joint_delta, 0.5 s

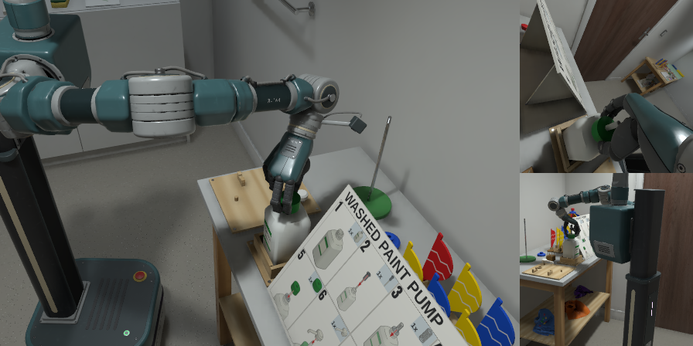R joints 109 25 -120 69 99 -110 157, 588 -226 174, 1 -1 -100, -52 -85 0, 38, tips 8 19 124, 25 71 125, 7 73 125, -10 43 56, -22 42 51. Torso joints 616. Base. Camera 499 -914 816, 3 77 -64, 100 -1 4

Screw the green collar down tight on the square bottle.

R484479496430560473565485t517530492i497487497m499485495r500500500l500500500 B500500500
